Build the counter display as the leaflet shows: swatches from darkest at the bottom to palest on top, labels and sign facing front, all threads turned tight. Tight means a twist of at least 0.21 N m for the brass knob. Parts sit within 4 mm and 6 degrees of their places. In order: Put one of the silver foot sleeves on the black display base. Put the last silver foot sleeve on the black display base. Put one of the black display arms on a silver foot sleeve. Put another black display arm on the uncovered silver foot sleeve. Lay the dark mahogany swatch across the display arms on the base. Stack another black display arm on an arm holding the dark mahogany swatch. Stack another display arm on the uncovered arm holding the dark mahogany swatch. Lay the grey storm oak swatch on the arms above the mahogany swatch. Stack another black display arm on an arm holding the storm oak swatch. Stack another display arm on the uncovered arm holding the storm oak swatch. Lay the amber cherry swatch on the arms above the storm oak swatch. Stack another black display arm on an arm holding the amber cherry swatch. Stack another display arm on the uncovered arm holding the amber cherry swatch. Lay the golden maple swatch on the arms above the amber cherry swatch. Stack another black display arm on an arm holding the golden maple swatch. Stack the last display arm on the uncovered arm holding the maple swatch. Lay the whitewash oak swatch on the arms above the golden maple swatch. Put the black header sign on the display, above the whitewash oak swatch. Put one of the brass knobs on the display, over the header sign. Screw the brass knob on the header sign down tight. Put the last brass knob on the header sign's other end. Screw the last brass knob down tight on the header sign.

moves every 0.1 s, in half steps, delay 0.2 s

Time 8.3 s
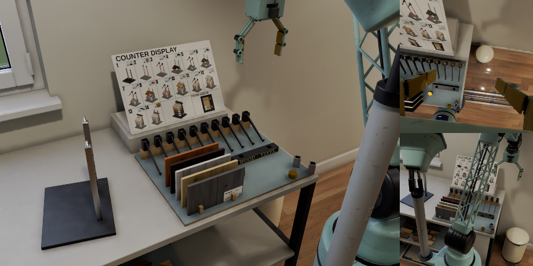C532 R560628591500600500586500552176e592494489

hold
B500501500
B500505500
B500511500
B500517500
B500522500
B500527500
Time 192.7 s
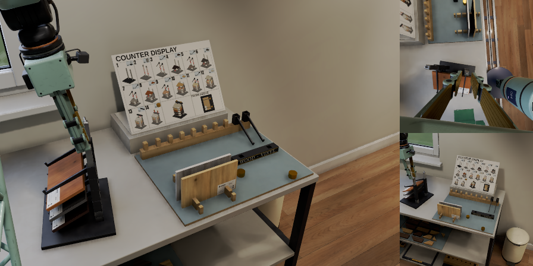C532 R428629446516598506533501406031e432478345

R591502533495496506500
R603522537495494506500
R603532537495494506495
R603540537496494505500
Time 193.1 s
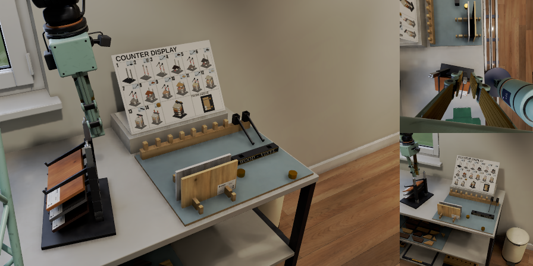C532 R440622450511599504536500407026e437478345

R603544537496494505500
R600546535498492506500
R601546536498492506496
R601548536498494503500
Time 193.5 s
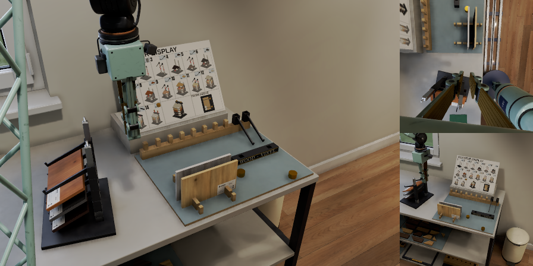C532 R461630457503600500540499408021e445482358

R600548535498494503500
R598550534498494503500
R598550534499494504500
R598554536499494504500
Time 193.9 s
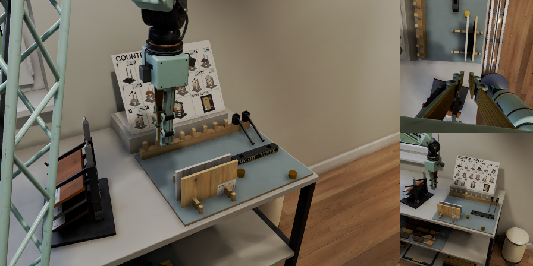C532 R482639465497600497545499411017e457488373

R597554532499494504500
R587558532499496502500
R576558526500496500500
R552554518500498500500
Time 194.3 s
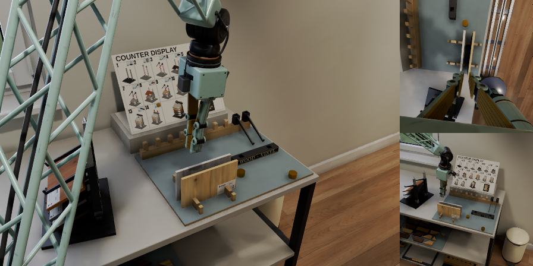C532 R502649471491599495549500413017e472497387

R531546509501498498500
R512532504
R504520501
R500508500
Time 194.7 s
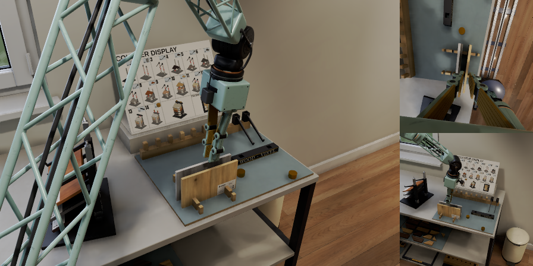C532 R514660475488599493551500414017e481506396

hold
hold
R500500500500500500500
hold
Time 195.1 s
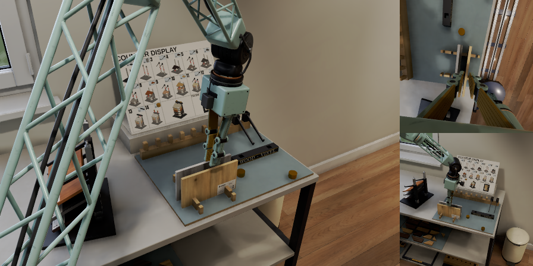C532 R514663475490599494551500414017e482506397

hold
R498520496
R497538495
R495552496
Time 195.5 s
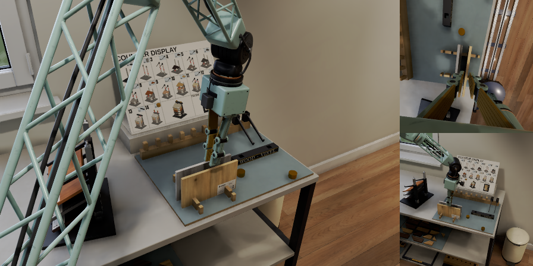C532 R514663475489599494551500414017e482506397

R494546498
R495538496
R497526498
R498514499
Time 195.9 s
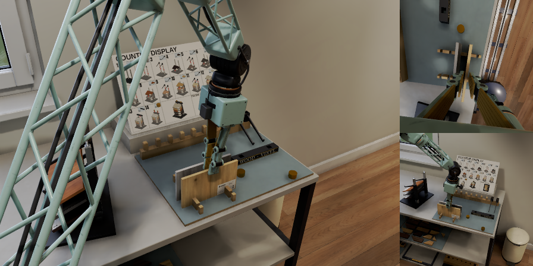C532 R513672475489599493551500414017e483509401

hold
hold
R502498501500500500483
hold
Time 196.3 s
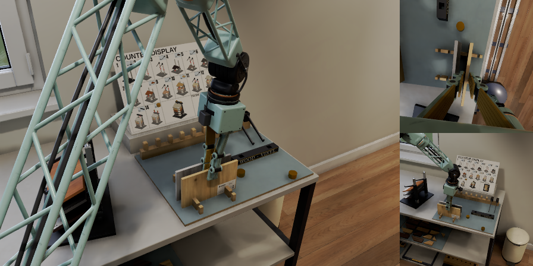C532 R513675474489599494551500414017e484511402

R500500500
hold
hold
hold
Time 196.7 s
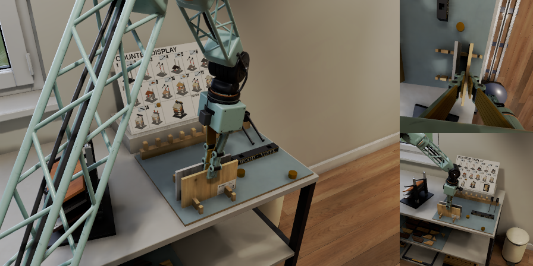C532 R513675474489599494551500414008e484511402

R500480500
R500458500
R498432499
R497420500500502500500
R486408499493506502500
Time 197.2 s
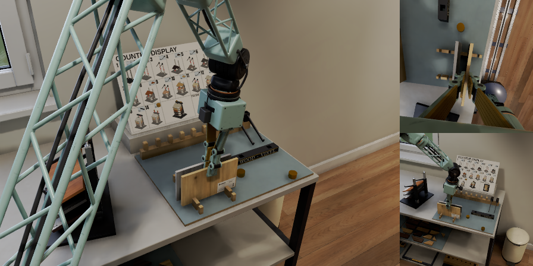C532 R513671474489599494551500414008e483509400

R476404499489514504500
R466414499482522506500
R461426498478528508500
R458440498476530512500
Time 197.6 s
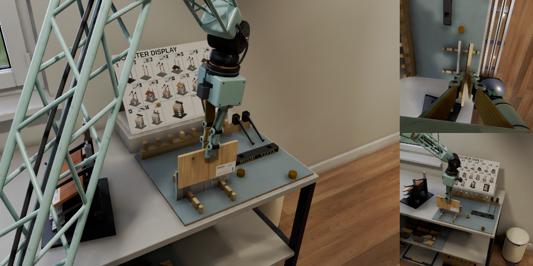C532 R510653474488599491547498412008e478503393

R457446497476530512500
R454452497476530512500
R454456497476530512500
R454460497476532512500
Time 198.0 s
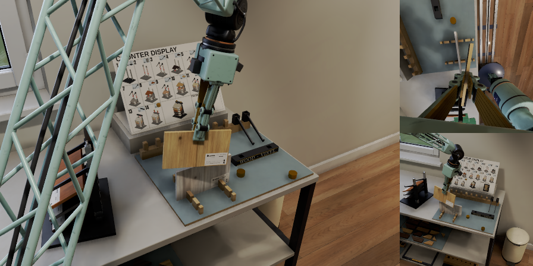C532 R502639473480596480528486405008e476503395

R455462495476532512500
R454464497476532512500
R454466497475530513500
R452468496475532513500
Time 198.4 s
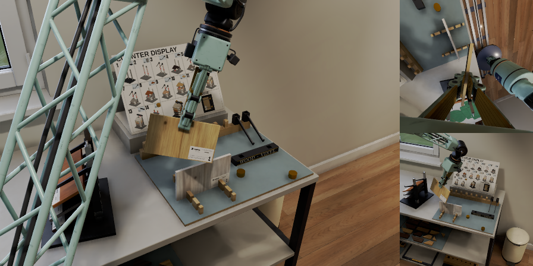C532 R493630473469591471507472404008e476505398

R452470496476532512500
R454470497476532512500
R454472497476532512500
R452474496476532512500
